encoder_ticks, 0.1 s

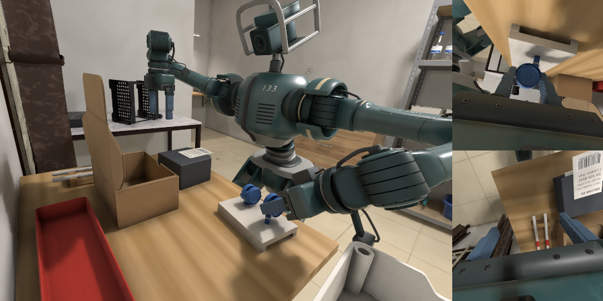R joints 118 46 -94 113 -66 97 -112, 380 -170 176, 0 0 -100, 0 100 0, 110. L joints 93 87 -99 106 -40 77 92, 356 298 65, -10 -77 -63, 99 -12 0, 42. Torso joints 257. Base. Camera 693 504 296, -64 -70 -31, -75 66 8
3394,2572,975,3338,1302,3151,775,110,3103,3034,917,3249,1592,2920,3098,42,257,0,0,2048

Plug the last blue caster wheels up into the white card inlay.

3394,2572,975,3338,1302,3151,775,110,3098,3033,914,3248,1591,2915,3092,39,257,0,0,2048
